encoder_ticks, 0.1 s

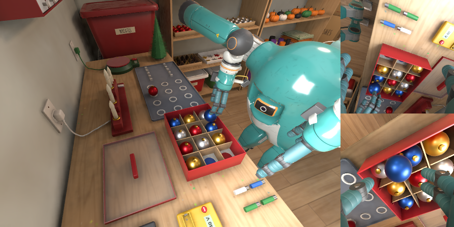R joints 139 53 -79 125 109 -87 37, 364 -35 129, 17 -3 -99, 41 91 4, 68, tips 0 -43 146, 12 42 147, -12 42 146. L joints 39 132 12 118 -36 78 57, 370 252 221, 9 -24 -97, 95 33 1, 126, tips 0 75 145, 12 -74 147, -12 -74 147. Torso joints 383. Base. Camera 655 364 534, -20 -70 -69, -95 30 -4
3633,2646,1151,3471,3283,1061,2469,68,0,-43,146,12,42,147,-12,42,146,2490,3550,2187,3385,1640,2930,2700,126,0,75,145,12,-74,147,-12,-74,147,383,0,0,2048

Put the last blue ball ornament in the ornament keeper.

3609,2657,1170,3463,3291,1057,2354,68,0,-43,145,12,43,147,-12,42,146,2489,3551,2187,3385,1641,2930,2700,126,0,75,145,12,-74,147,-12,-74,147,383,0,0,2048
